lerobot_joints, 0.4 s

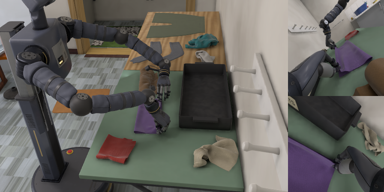R joints 72 30 -88 70 69 -60 44, 630 -156 24, -32 9 -94, 95 5 -31, 0, tips 13 45 124, 22 50 126, 4 49 125, -13 47 122, -28 49 109. L joints 71 26 -106 42 -8 63 71, 610 105 27, -2 -48 -88, -6 88 -48, 0, tips 12 -46 123, 23 -50 126, 7 -56 128, -13 -47 122, -27 -49 110. Torso joints 703. Base. Camera 801 -1345 1019, -16 82 -55, 99 15 -6
{"right_j1.pos": 71.6, "right_j2.pos": 30.3, "right_j3.pos": -88.3, "right_j4.pos": 69.7, "right_j5.pos": 68.9, "right_j6.pos": -59.6, "right_j7.pos": 43.7, "right_grip.pos": 0, "right_thumb_x.pos": 13.4, "right_thumb_y.pos": 44.7, "right_thumb_z.pos": 123.6, "right_index_x.pos": 22.1, "right_index_y.pos": 49.7, "right_index_z.pos": 125.5, "right_middle_x.pos": 3.9, "right_middle_y.pos": 48.6, "right_middle_z.pos": 124.8, "right_ring_x.pos": -13.0, "right_ring_y.pos": 47.5, "right_ring_z.pos": 121.7, "right_little_x.pos": -27.9, "right_little_y.pos": 49.3, "right_little_z.pos": 109.3, "left_j1.pos": 70.7, "left_j2.pos": 26.0, "left_j3.pos": -105.8, "left_j4.pos": 42.5, "left_j5.pos": -8.1, "left_j6.pos": 62.6, "left_j7.pos": 71.2, "left_grip.pos": 0, "left_thumb_x.pos": 11.8, "left_thumb_y.pos": -46.5, "left_thumb_z.pos": 123.0, "left_index_x.pos": 22.7, "left_index_y.pos": -50.2, "left_index_z.pos": 125.7, "left_middle_x.pos": 7.3, "left_middle_y.pos": -55.7, "left_middle_z.pos": 127.7, "left_ring_x.pos": -12.6, "left_ring_y.pos": -46.7, "left_ring_z.pos": 121.7, "left_little_x.pos": -27.3, "left_little_y.pos": -49.3, "left_little_z.pos": 109.6, "t1.pos": 703.4, "forward.pos": 0.0, "left.pos": 0.0, "turn_left.pos": 0.0}

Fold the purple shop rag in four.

{"right_j1.pos": 72.0, "right_j2.pos": 29.3, "right_j3.pos": -87.7, "right_j4.pos": 67.1, "right_j5.pos": 69.8, "right_j6.pos": -59.9, "right_j7.pos": 41.8, "right_grip.pos": 6, "right_thumb_x.pos": 15.2, "right_thumb_y.pos": 35.1, "right_thumb_z.pos": 124.8, "right_index_x.pos": 21.4, "right_index_y.pos": 59.6, "right_index_z.pos": 125.4, "right_middle_x.pos": 4.5, "right_middle_y.pos": 59.0, "right_middle_z.pos": 125.7, "right_ring_x.pos": -12.9, "right_ring_y.pos": 58.0, "right_ring_z.pos": 121.6, "right_little_x.pos": -28.0, "right_little_y.pos": 59.1, "right_little_z.pos": 109.0, "left_j1.pos": 70.8, "left_j2.pos": 25.7, "left_j3.pos": -105.6, "left_j4.pos": 40.2, "left_j5.pos": -8.2, "left_j6.pos": 64.7, "left_j7.pos": 71.2, "left_grip.pos": 7, "left_thumb_x.pos": 15.8, "left_thumb_y.pos": -33.7, "left_thumb_z.pos": 124.6, "left_index_x.pos": 21.0, "left_index_y.pos": -61.5, "left_index_z.pos": 125.7, "left_middle_x.pos": 4.3, "left_middle_y.pos": -58.7, "left_middle_z.pos": 125.6, "left_ring_x.pos": -12.6, "left_ring_y.pos": -58.1, "left_ring_z.pos": 121.6, "left_little_x.pos": -28.0, "left_little_y.pos": -60.5, "left_little_z.pos": 109.6, "t1.pos": 703.4, "forward.pos": -0.1, "left.pos": 0.0, "turn_left.pos": 0.0}
